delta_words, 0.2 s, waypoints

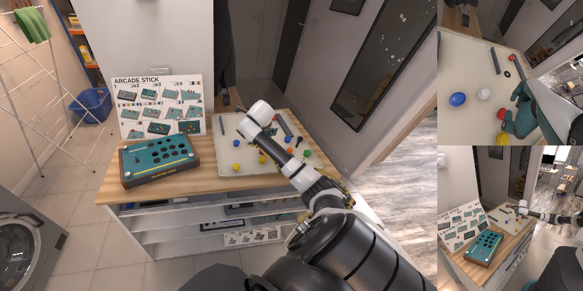R 196 524 600, 0 100 0, 58 0 81, 11, tips 17 28 106, 18 66 108, 6 43 74, -10 40 66, -22 39 60. Base. Head -38 42. Camera 611, 1 69 73, 100 -1 0

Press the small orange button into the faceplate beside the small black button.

R right 58 down 4 away 1 cw 10t500500500i500500500m500500499r500500500l500500500 B500500500 E500500
